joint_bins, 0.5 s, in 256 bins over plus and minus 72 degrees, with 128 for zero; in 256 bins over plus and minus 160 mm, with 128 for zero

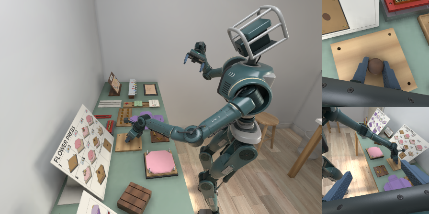R joints 44 49 -4 128 -65 85 -40, 338 -141 432, 11 87 -47, 92 9 39, 110. L joints 49 28 -54 62 -138 54 20, 659 241 31, 53 -7 -85, -14 -99 -1, 31. Torso joints 445. Base. Camera 300 993 754, 18 -84 -51, -97 -24 5

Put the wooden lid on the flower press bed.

128 128 128 128 128 128 128 255 125 149 134 165 133 146 139 1 128 128 128 128
